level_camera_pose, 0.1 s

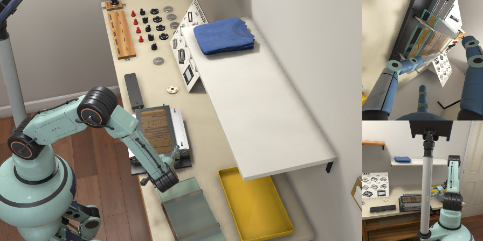R -122 1384 1076, -12 60 79, -10 -80 59, 99, tips 0 -8 146, 71 41 147, -71 41 147. Base. Camera 1491, -2 73 68, 100 3 0
R469846519488560579490420559099t500500500i500500500m500500500 B500500500

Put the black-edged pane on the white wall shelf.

R469852521488560579490420559099
